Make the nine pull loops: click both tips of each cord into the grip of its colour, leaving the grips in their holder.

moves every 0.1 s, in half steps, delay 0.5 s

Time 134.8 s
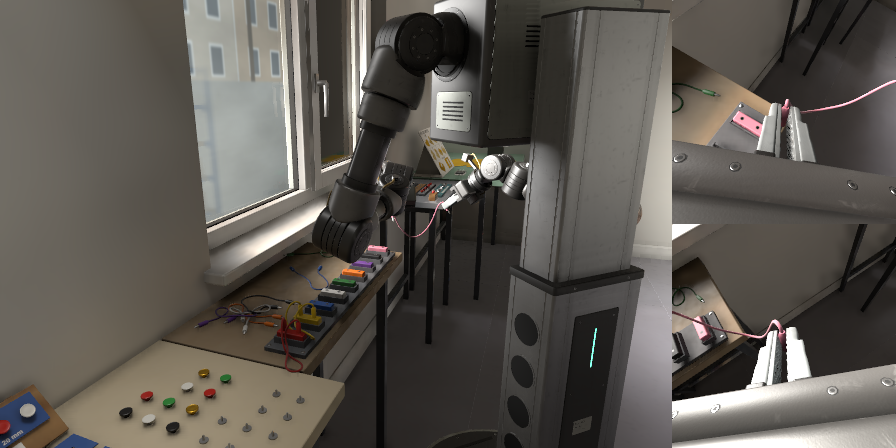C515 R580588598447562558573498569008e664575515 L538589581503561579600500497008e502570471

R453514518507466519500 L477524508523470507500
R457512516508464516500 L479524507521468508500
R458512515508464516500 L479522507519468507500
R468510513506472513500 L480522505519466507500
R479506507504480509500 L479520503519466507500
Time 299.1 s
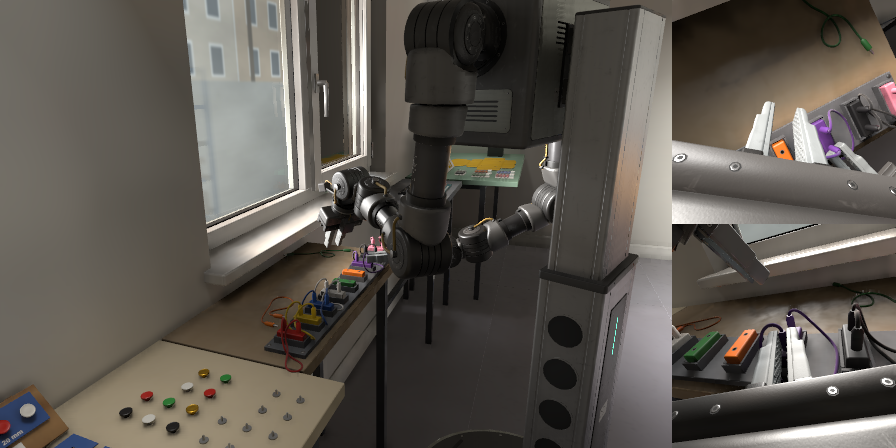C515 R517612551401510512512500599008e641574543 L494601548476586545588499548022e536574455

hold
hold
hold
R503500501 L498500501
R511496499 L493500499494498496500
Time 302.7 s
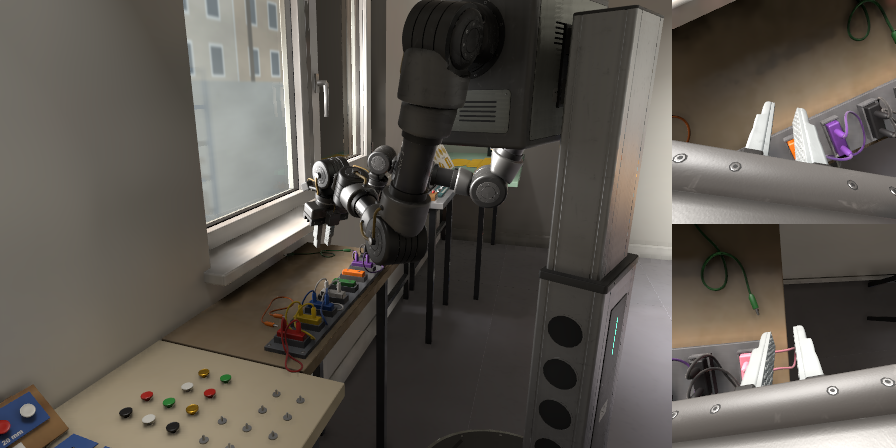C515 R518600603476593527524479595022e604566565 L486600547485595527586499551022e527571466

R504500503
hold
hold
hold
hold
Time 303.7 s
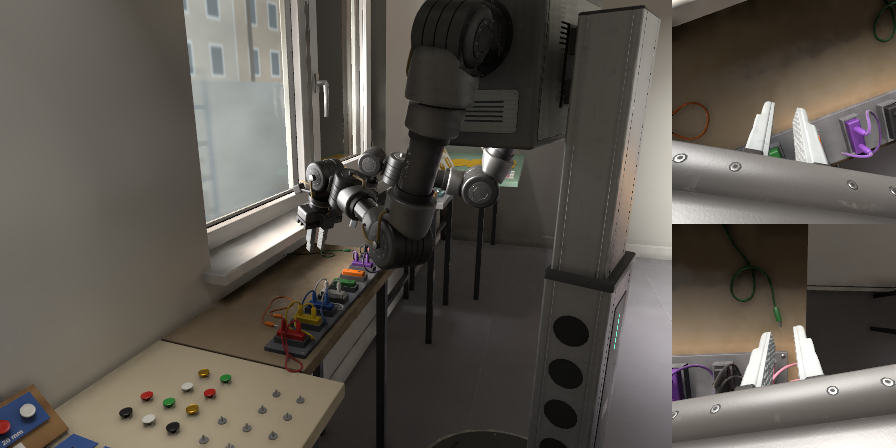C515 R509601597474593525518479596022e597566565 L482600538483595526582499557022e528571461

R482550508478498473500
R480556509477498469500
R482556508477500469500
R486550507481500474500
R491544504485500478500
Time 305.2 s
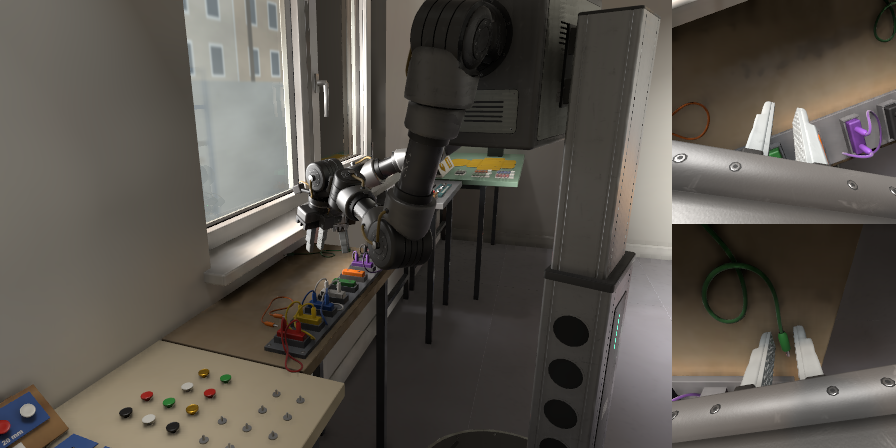C515 R504624600513599498513500599022e562539571 L482600539483595526582499557022e528571461

hold
hold
hold
R499500498
R499490498500500504500
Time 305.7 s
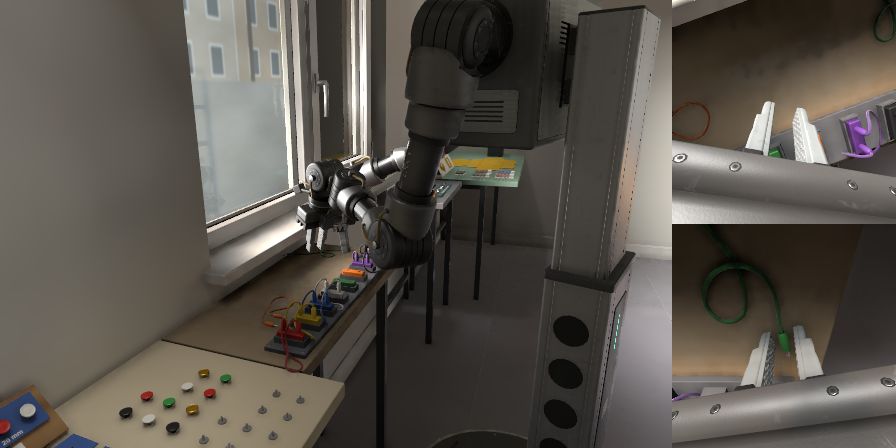C515 R504624600514599498513500599022e561539571 L482600538483595526582499557022e528571461

R499474498503500512500
R502456499507502519500
R501440497511502524500
R497434495515504528500
R496434491516506530500
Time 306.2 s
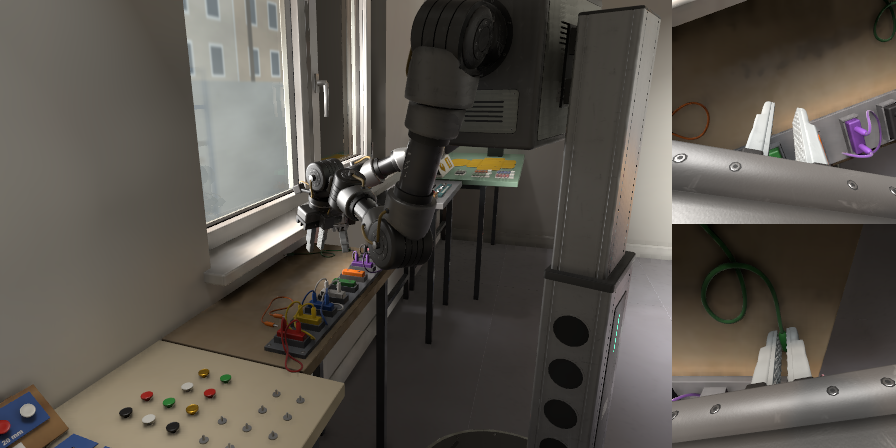C515 R503623600513599498513500599008e563541571 L482600539483595526582499557022e528571461

R497436488513506532500
R494434487510504531500
R494432487508504532500
R493430486507504534500
R494428483508504532500
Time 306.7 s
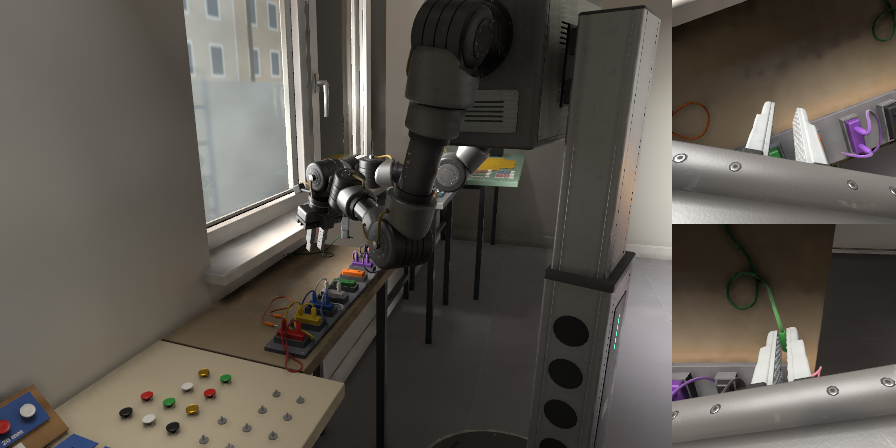C515 R503608598490599509517493598008e580558564 L482600539483595526582499557022e528571461

R493422479511504528500
R492418477510504526500
R491420476507502525500
R491420476504500527500
R489420472502498528500
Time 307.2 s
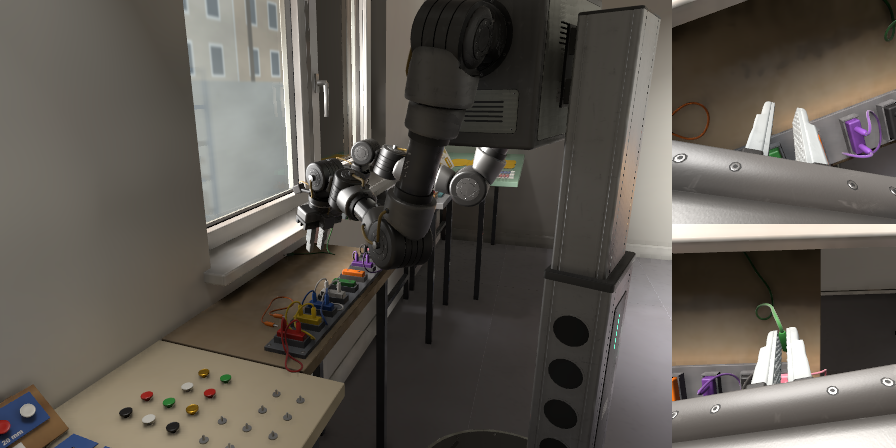C515 R501590594463591517523491597008e590565557 L482600539483595526582499557022e528571461

R488422470503498525500
R487428468505500524500
R487434468505500524500
R487440467502500523500
R486440465499498522500
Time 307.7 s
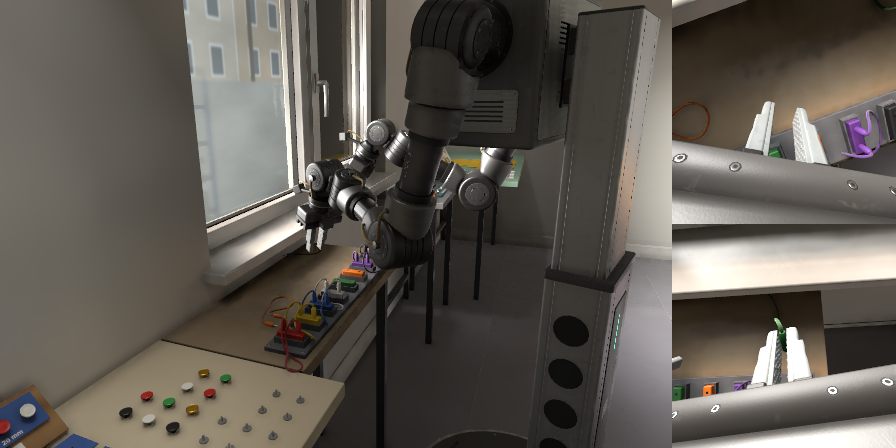C515 R499568588442578523526492596008e594567555 L482600539483595526582499557022e528571461

R484438461499494522500
R484442457499492522500
R486448456500492524500
R486458451503492525500
R487470444505492524500
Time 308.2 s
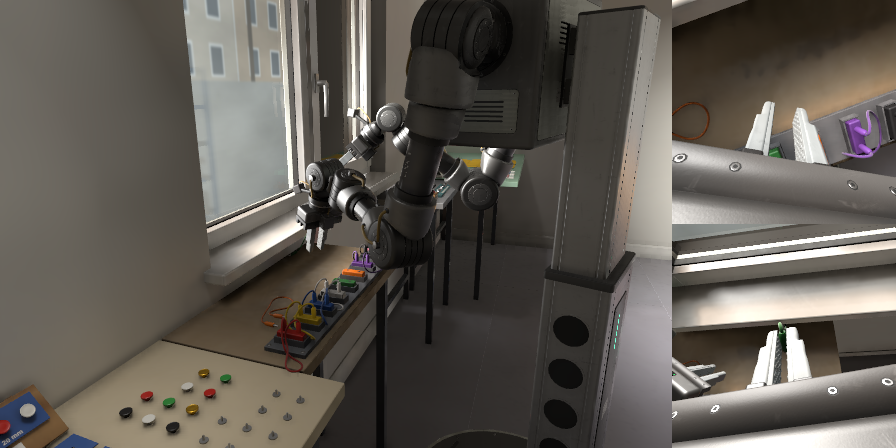C515 R496551579427563525528495596008e595566560 L482600539483595526582499557022e528571461

R491482447504488522500e524502533
R493488448500484520500e520524438
R496492458500488513500e515522438
R499494478501494506500
R499500494499498503500
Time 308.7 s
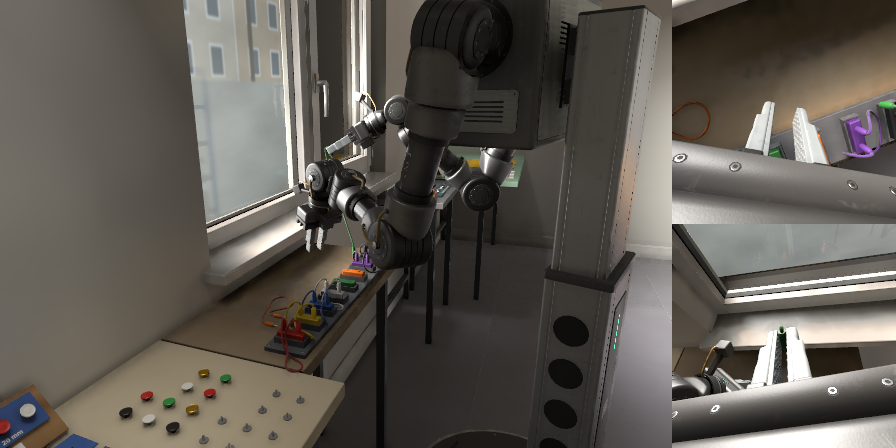C515 R492538566413545520522499598008e596565567 L482600538483595526582499557022e528571461

hold
hold
hold
hold
hold
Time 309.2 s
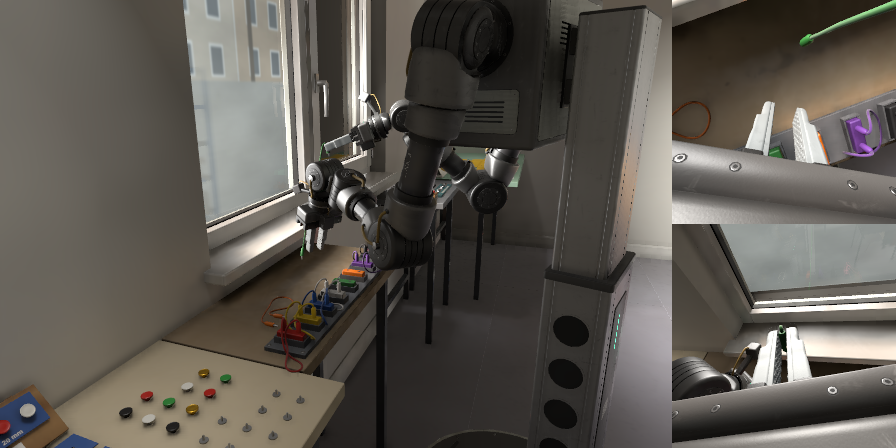C515 R491536558407536512513500599008e599568558 L482600538483595526582499557022e528571461

hold
hold
hold
hold
hold
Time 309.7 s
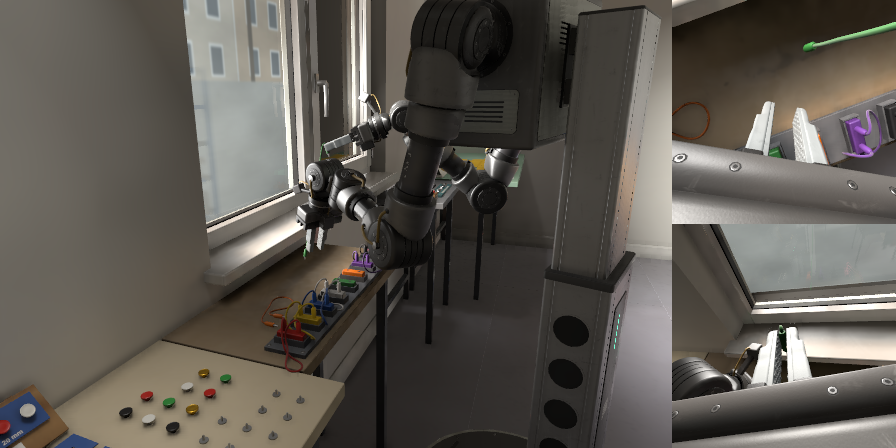C515 R491536558407536512513500599008e599568558 L482600538483595526582499557022e528571461

hold
hold
hold
hold
hold
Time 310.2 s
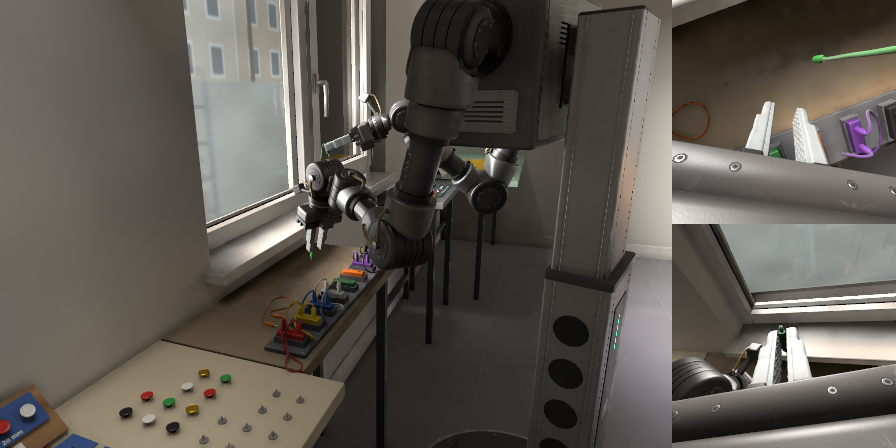C515 R491536558407536512513500599008e599568558 L482600538483595526582499557022e528571461

hold
hold
hold
hold
hold
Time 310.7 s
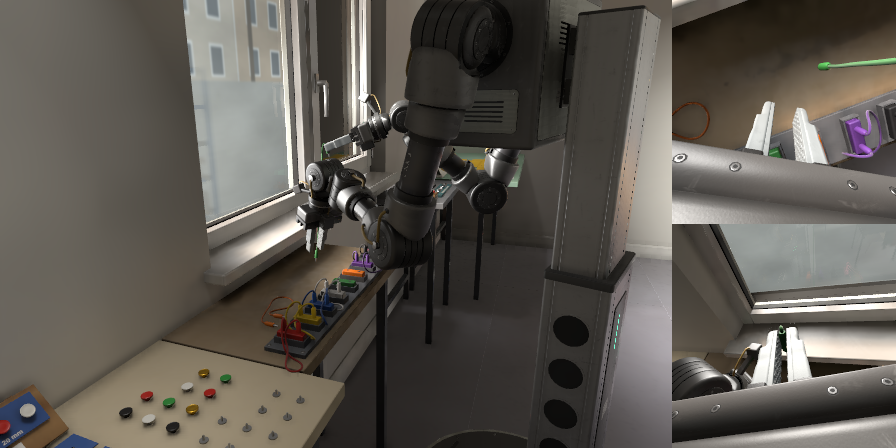C515 R491536558407536512513500599008e599568558 L482600538483595526582499557022e528571461

hold
hold
hold
hold
hold
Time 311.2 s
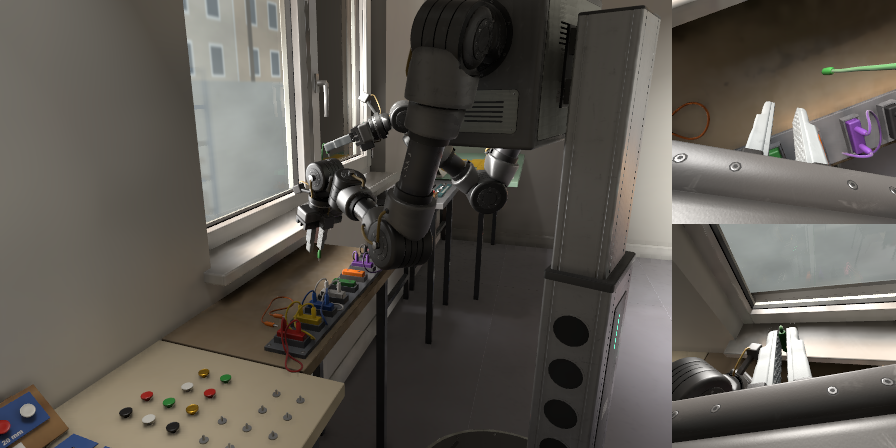C515 R491536558407536512513500599008e599568558 L482600539483595526582499557022e528571461

hold
hold
hold
hold
hold
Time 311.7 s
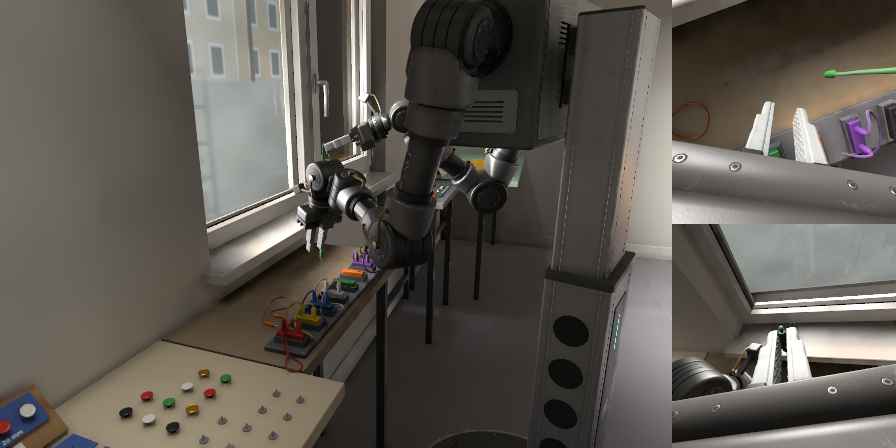C515 R491536558407536512513500599008e599568558 L482600539483595526582499557022e528571461

hold
hold
hold
hold
hold
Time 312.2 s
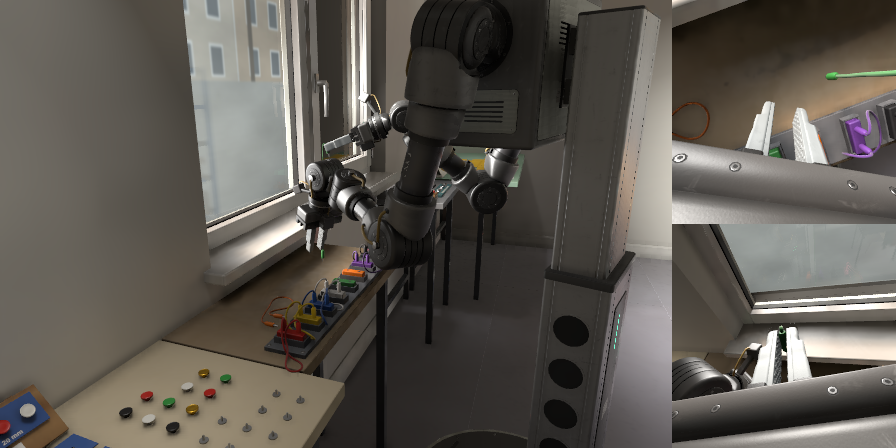C515 R491536558407536512513500599008e599568558 L482600539483595526582499557022e528571461

hold
hold
hold
hold
hold
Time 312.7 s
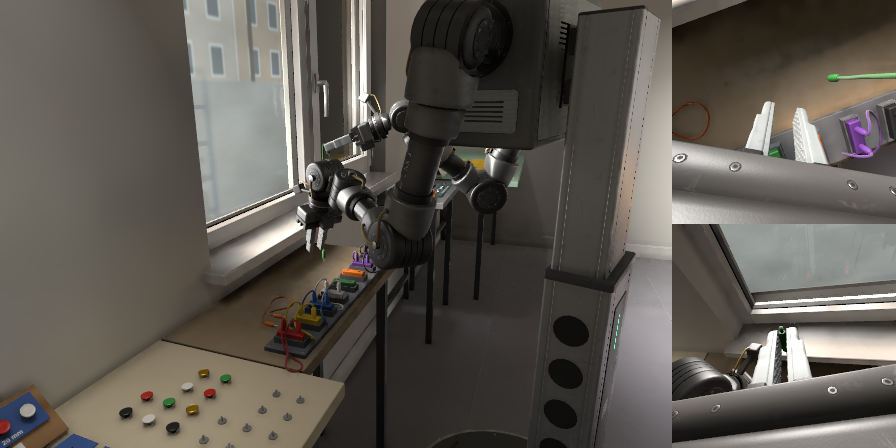C515 R491536558407536512513500599008e599568558 L482600539483595526582499557022e528571461

hold
R500506500499500498500
R501512502500500496500
R503522501499500494500
R504530500498500492500
R503532505500502491500
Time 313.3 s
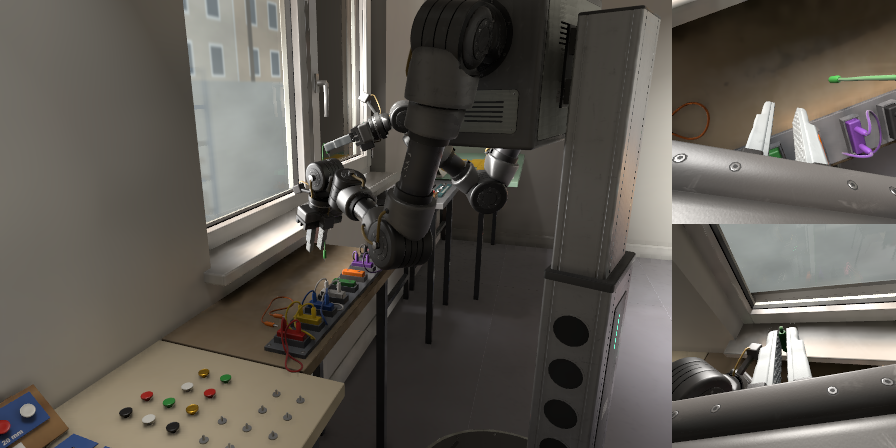C515 R491536558407536512513500599008e599568558 L482600539483595526582499557022e528571461

R501532511499502489500
R497530521499504487500
R496530529497506488500
R493530536498508486500
R494534540497508484500
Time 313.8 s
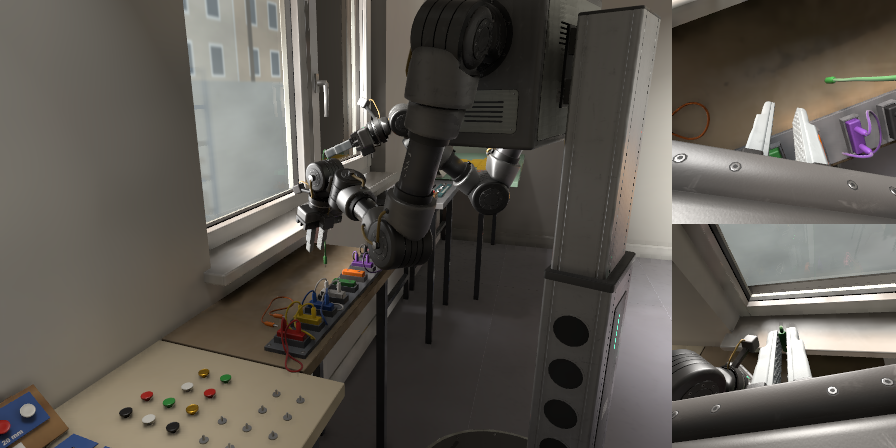C515 R491542559410541513514500599008e600569558 L482600538483595526582499557022e528571461

R493536543497508484500
R493542541497508484500
R493546543499510483500 L499500503498506501500
R495554542499512483500 L497500508497512504500
R497562541499512483500 L496500515496520506500
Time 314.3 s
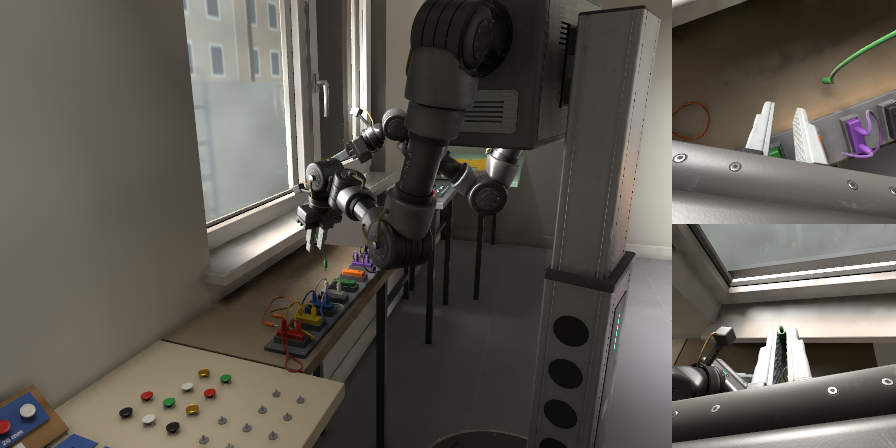C515 R490550567416552516519500598008e597568554 L482600539483595526582499557022e528571461

R498564538499510483500 L496500520495528509500
R497560537501510484500 L496500520495530509500
R497556532500510485500 L497500517496528506500
R499538522499508489500 L497500512497520504500
R501522511499504494500 L499500507497512504500
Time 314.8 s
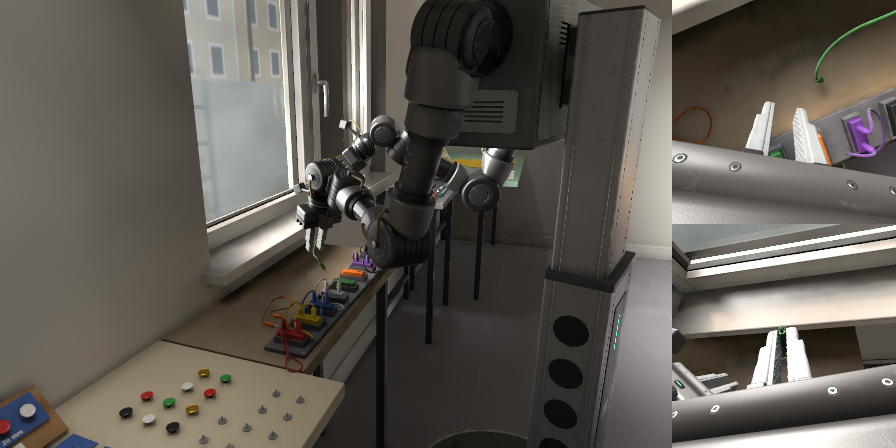C515 R488564578427565522528499596008e596567560 L481601540483595526587502550022e527571462

R500508504
L500498500
hold
hold
hold
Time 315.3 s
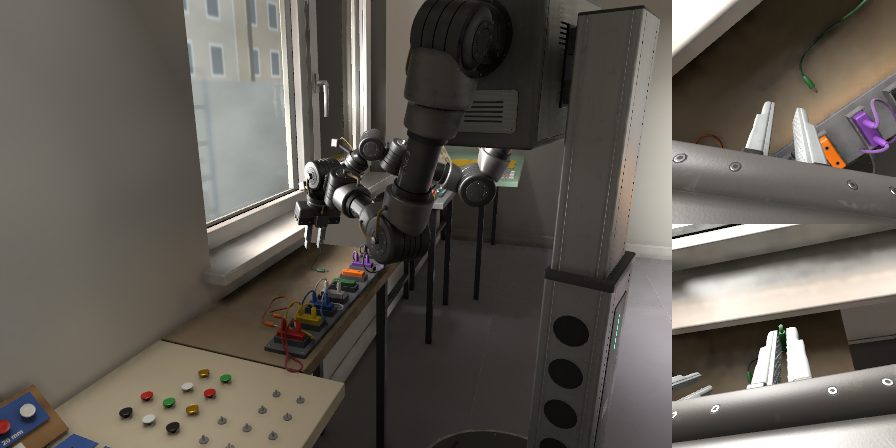C515 R488577585437573527535495594008e595565566 L480601544484595526595508530022e527570466

hold
hold
R500498500
hold
hold
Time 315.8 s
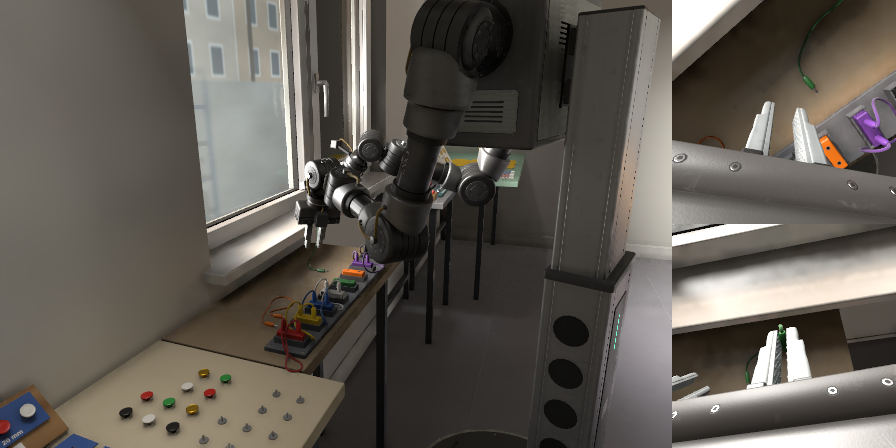C515 R487577585437573527535495594008e595565566 L480600544483595526595508530022e527570466

hold
hold
hold
hold
B500500497
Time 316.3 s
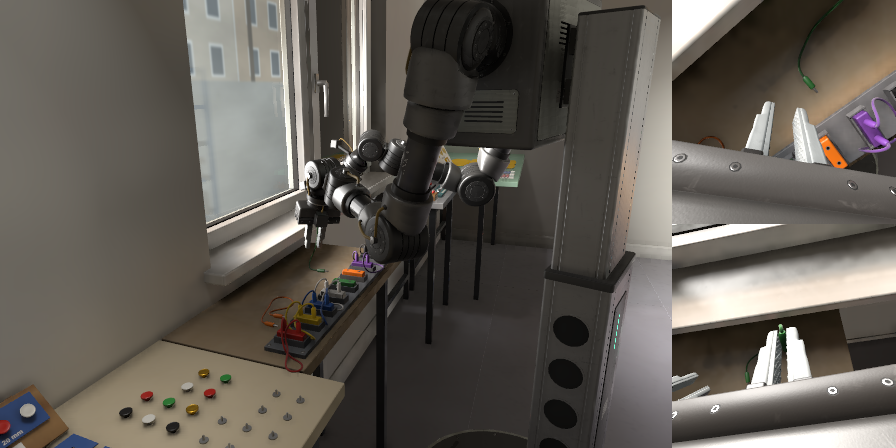C515 R487577585437573527535495594008e594565566 L480600544483595526595508530022e527570466

B500500484
R502500499 B500500467
R504500503 L504500503 B500500456
B500500459
B500500473
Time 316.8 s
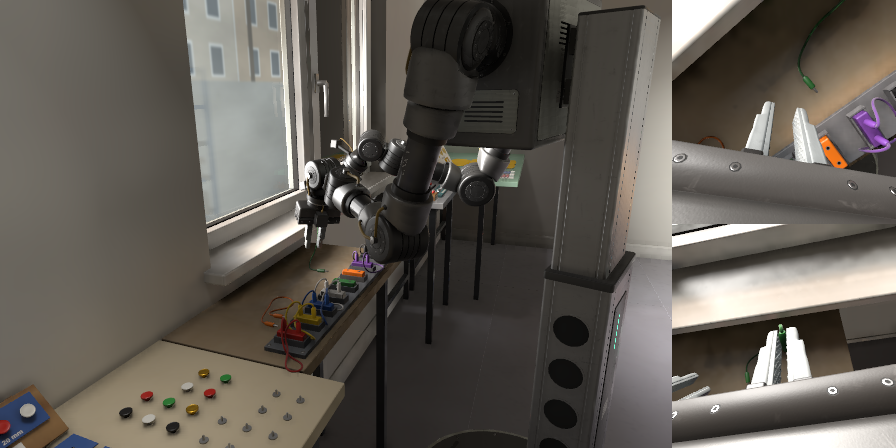C515 R488577586437573527535495594008e595565566 L480600544483595526595508530022e527570466

hold
R495498494 L496500495
hold
R501500502
hold
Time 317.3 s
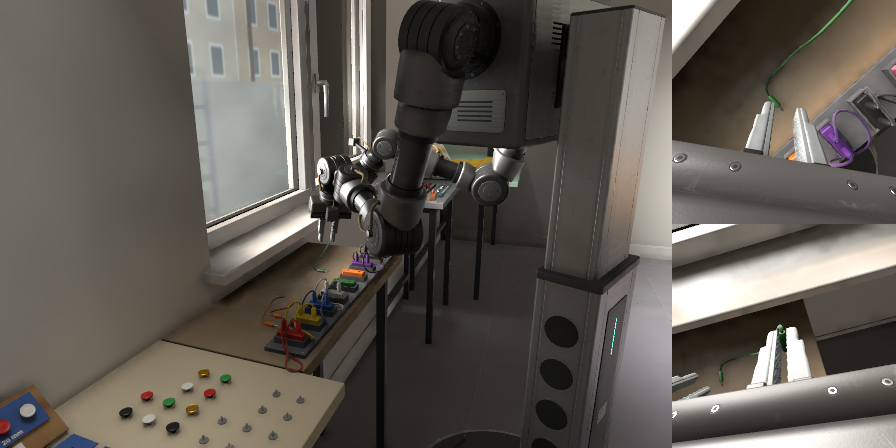C515 R503577600441573535547496588008e606565566 L491600560487595528598509517022e526570475

hold
hold
hold
hold
hold
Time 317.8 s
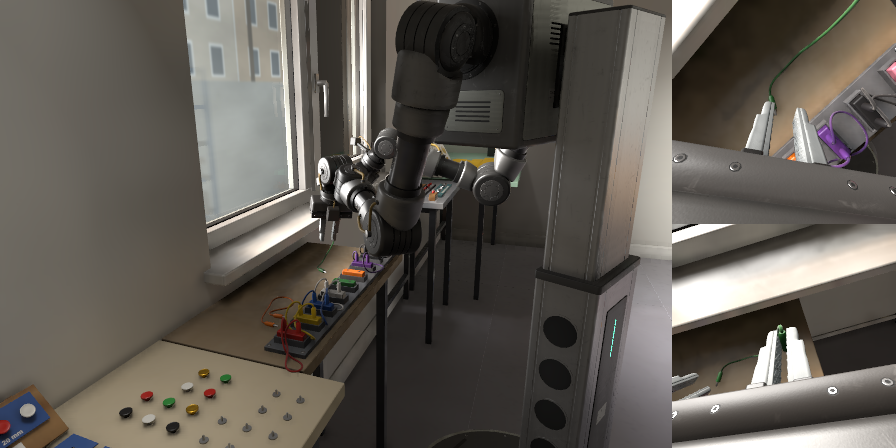C515 R503577599441573535547495588008e606565566 L490600559487595528598509517022e526570475

hold
hold
hold
hold
hold
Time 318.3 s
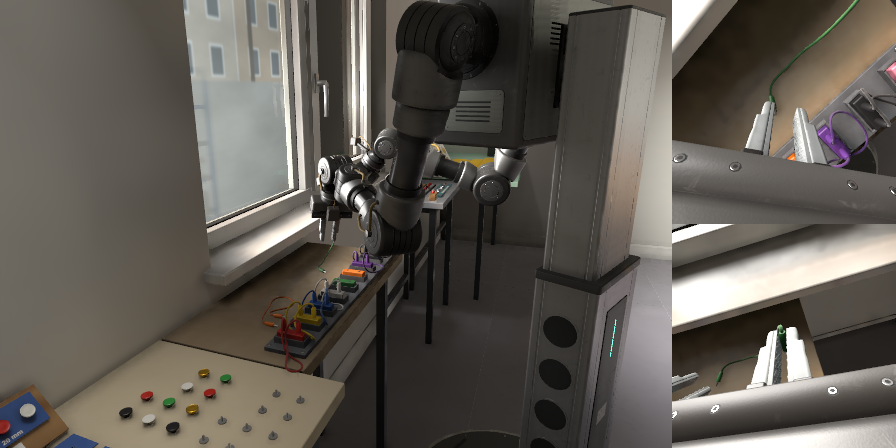C515 R502577599441573535547495588008e606565566 L490601559487595528598508517022e526570475

hold
L497506499496494497500
L495516498493488494500
L490526498487480491500
L490536498482474486500
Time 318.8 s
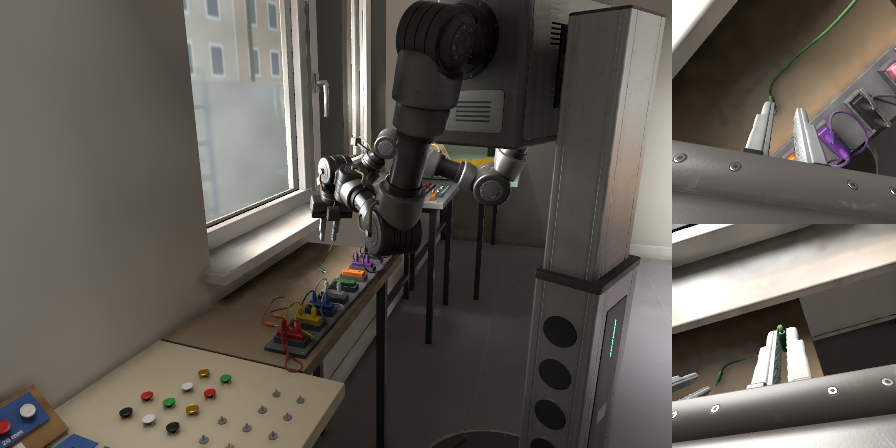C515 R502577599441573535547495588008e606565566 L490601559487595528598508517022e526570475

L488540499480470485500
L489540496480470485500
L488538497480470485500
L488538497480470485500
L490538498481474487500
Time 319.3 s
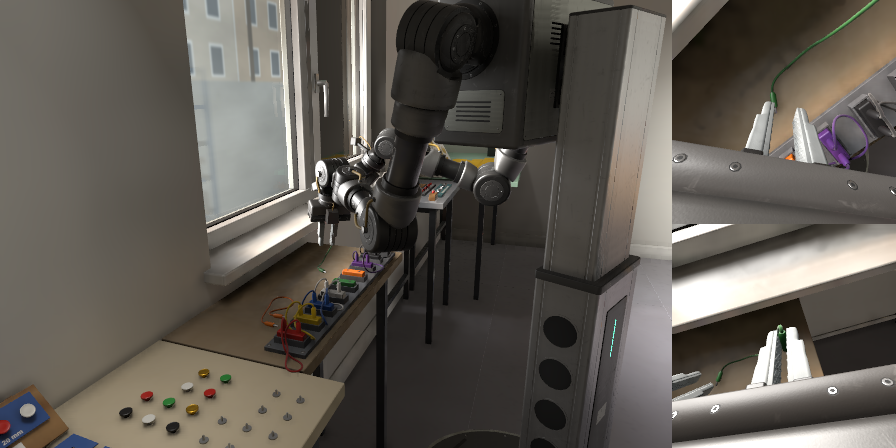C515 R502577599441573535547495588008e606565566 L488606559490598518595504530022e523568479

L495536498482480491500
L496532497487488491500
L499528498490496493500
L500522500494498496500
L500514500496500497500
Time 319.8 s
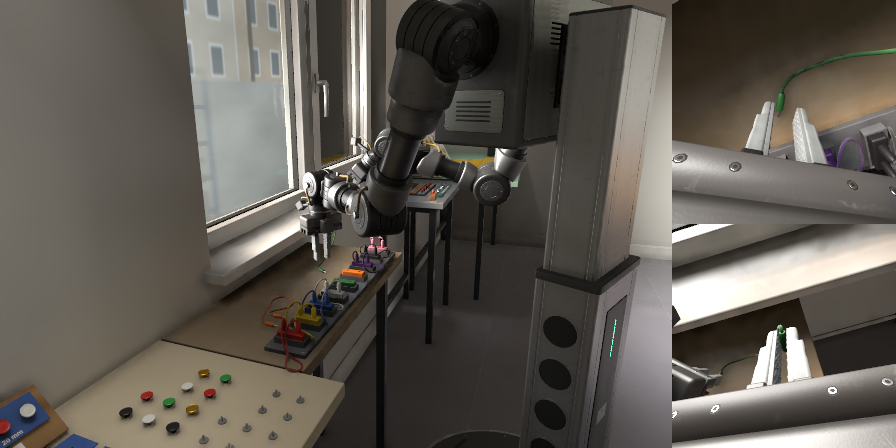C515 R502577599441573535547495588008e606565566 L485617558502600498584500554022e519562491

L500506500
L500500500500500500500
L500500500500500500478
hold
hold
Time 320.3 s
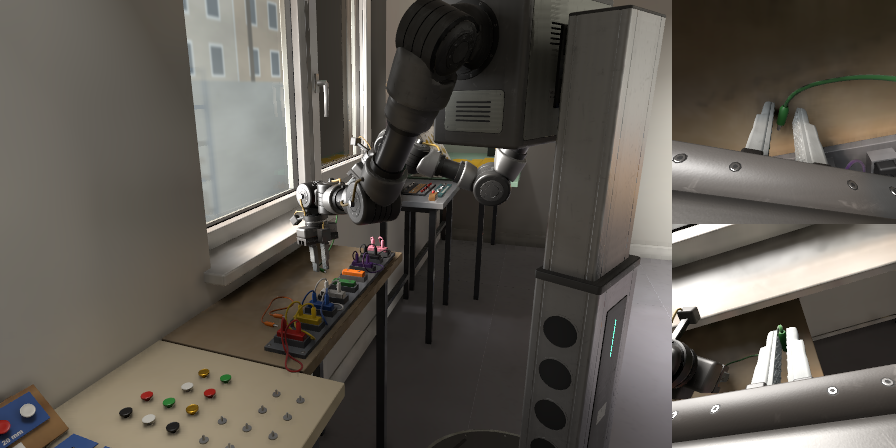C515 R502577599441573535547495588008e606565566 L485624558508599489581500559022e517558497

hold
L500498500
L500488500504500503500
L500472500510500507500
L501452497518502511500
L502438495525504515500
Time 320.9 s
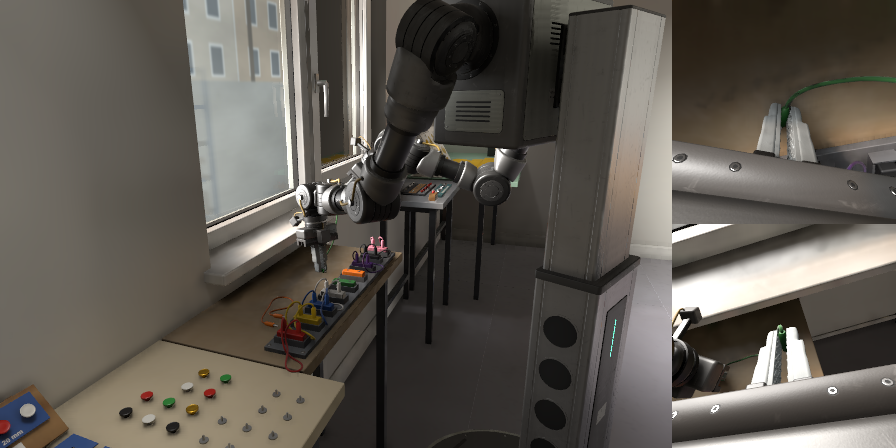C515 R502577599441573535547495588008e606565566 L485624558508599489581500559008e517558497

L506430493530504517500
R504500498 L509428491533506518500
R515504491 L512428492533506518500
R533508480501498502500 L511430490533506518500
R555514466500496504500 L522442485531508519500
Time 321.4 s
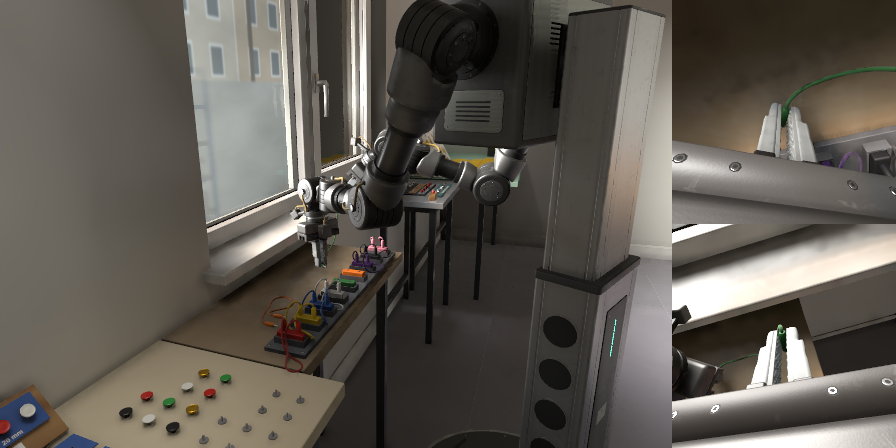C515 R502577599441573535547495588008e606565566 L485616558502600499581499558008e519564488

R574518455501496506500 L534454478531510519500
R584520448502494508500 L546470472530512517500
R586522447499494507500 L557482467530512517500
R585522445499494507500 L561486465530512517500
R581520447501494506500 L560486463532514516500
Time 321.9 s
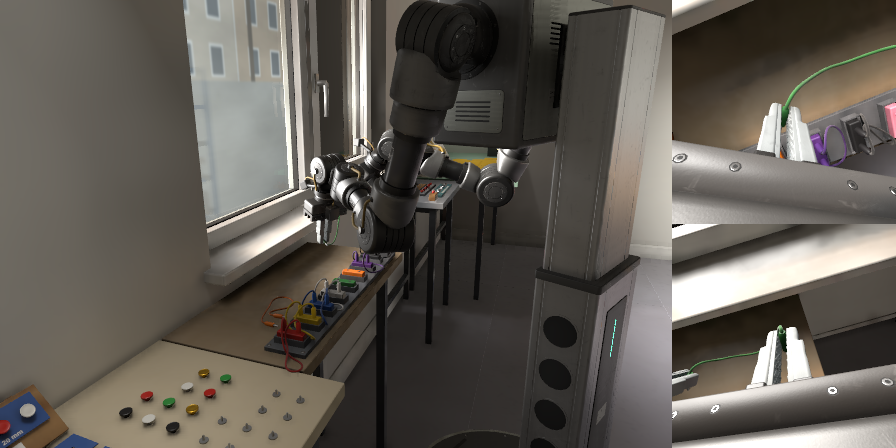C515 R507578596440572535546495589008e614567564 L487597555486595528585496553008e524571471

R584522448501494506500e602488514 L561488465532516516500
R582522449501494506500e595492486 L562486467529514515500e547492401
R572518455501494506500e582494473 L549488473523512511500e535490420
R553514467500496504500e564494472 L533492480517508508500e520490444
R527510483 L515498491e504494471
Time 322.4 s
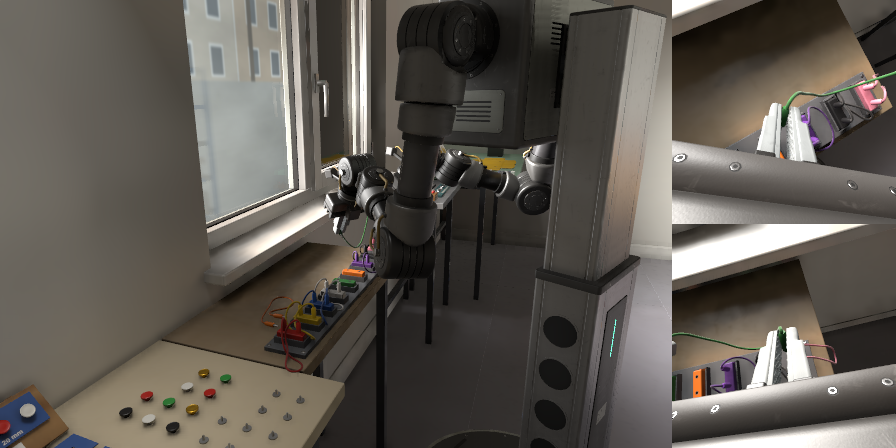C515 R529583582434568532542498591008e642570565 L501591547477581554590498543008e531574445

R507504497 L504500498e500498491
Le499500498
L500500500500500500500
hold
L500500500
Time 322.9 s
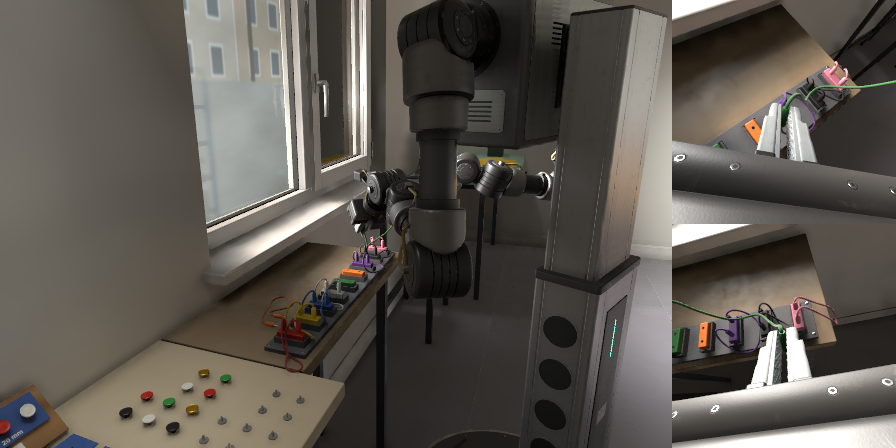C515 R548588571429564528537500593008e661568561 L514588540476565572595499533008e539572427

hold
hold
L500500500
B500500505
B500500518
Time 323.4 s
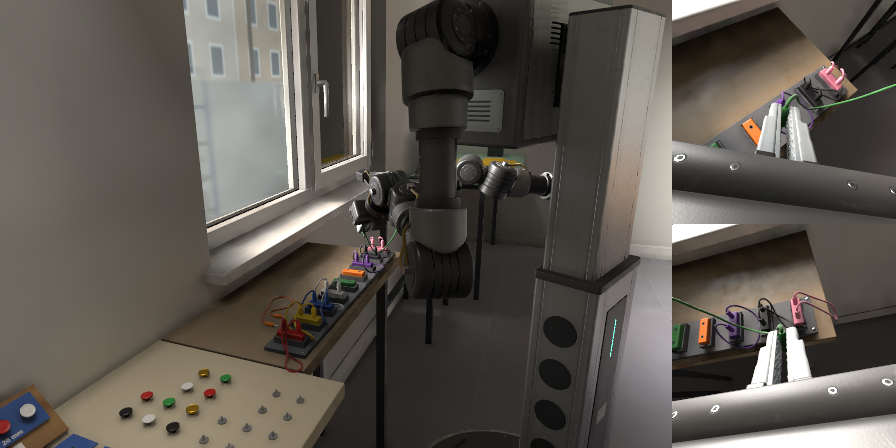C515 R548588571429564529537500593008e661568561 L514588540476564573595499532008e539572427

L499500498 B500500534
R497500499 B500500549
B500500560
R499500498500498500500 L499500498 B500500566
R499500498 B500500568
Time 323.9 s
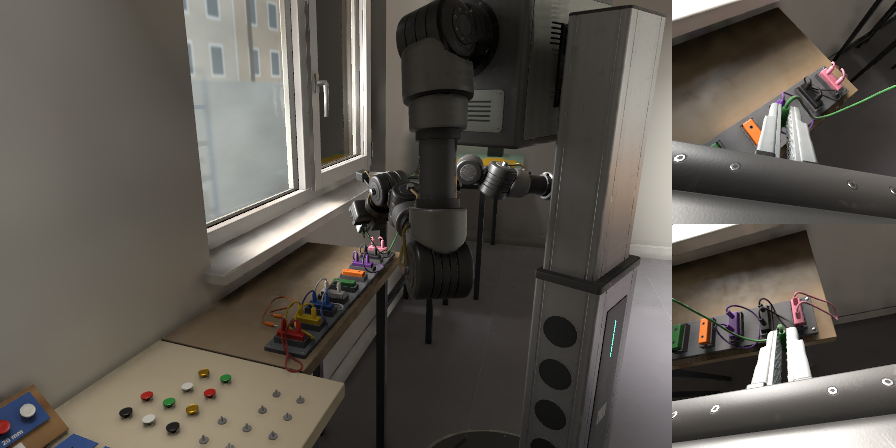C515 R547588570429564528536500593008e659568562 L513588539475564572594499533008e540572426

B500500568
B500500564
B500500553
B500500542
B500500528
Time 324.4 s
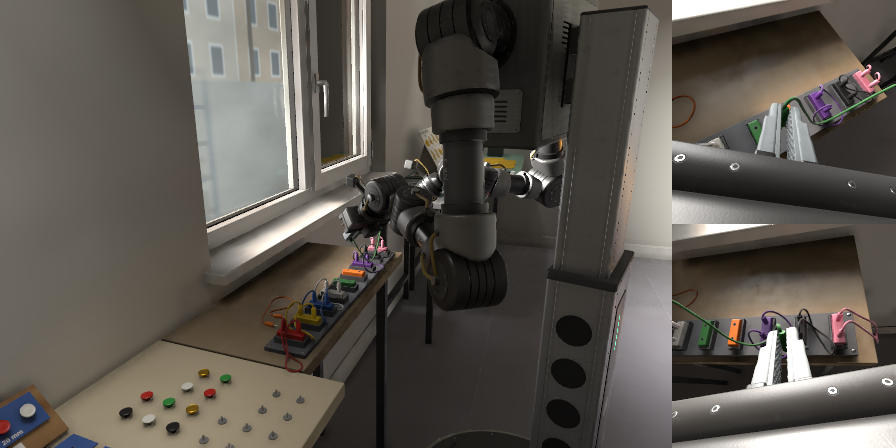C515 R529588557424564512516500599008e639568574 L502588519460564565585499552008e553572413

B500500512
R504500503 L502500504
hold
hold
hold
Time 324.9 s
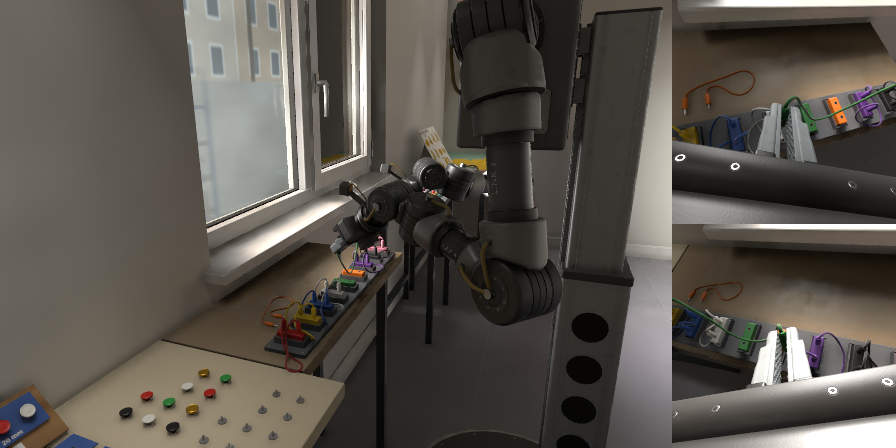C515 R514588541424565496495500600008e620568580 L496588498448564556573499569008e566572405

hold
hold
hold
hold
hold
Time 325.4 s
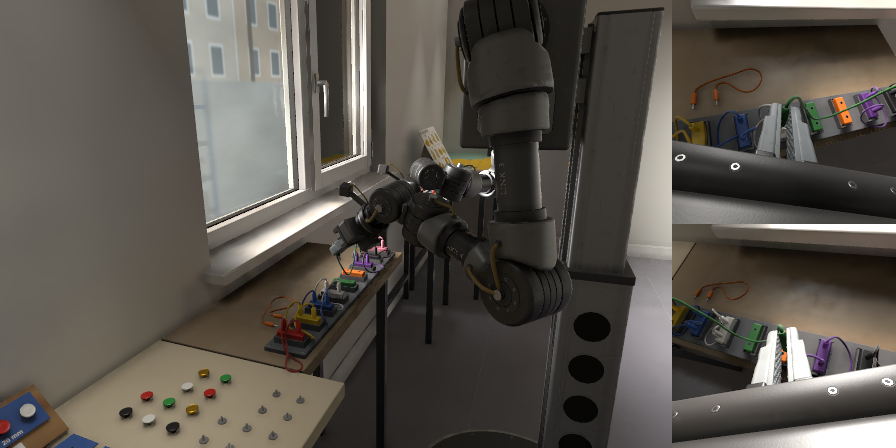C515 R514588540424564495494500600008e621567580 L496588498447564555572499569008e567572406

hold
hold
hold
hold
hold
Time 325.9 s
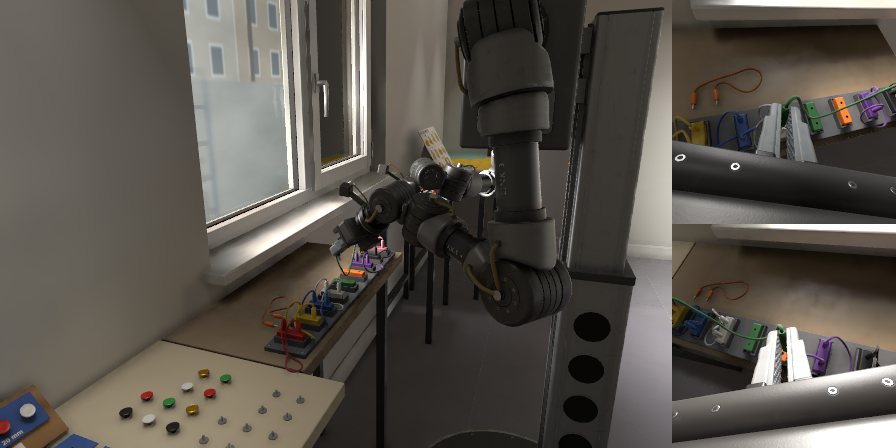C515 R514588540424564495494500600008e621567580 L496588498447564555572499569008e567572406

hold
hold
hold
hold
hold
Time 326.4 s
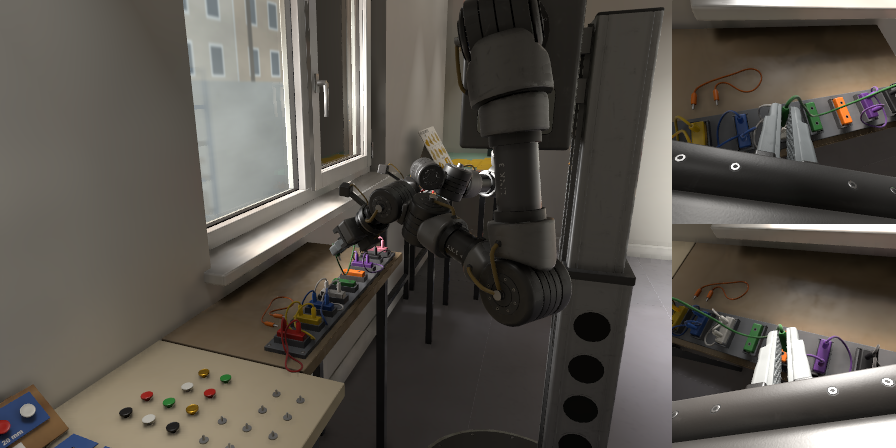C515 R514588540424564495494500600008e621567580 L496588498447564555572499569008e567572406

hold
hold
R492506493501502506500 L501504493504498505500
R484514485504504514500 L501510484507494510500
R475524474506508522500 L503516472512488516500
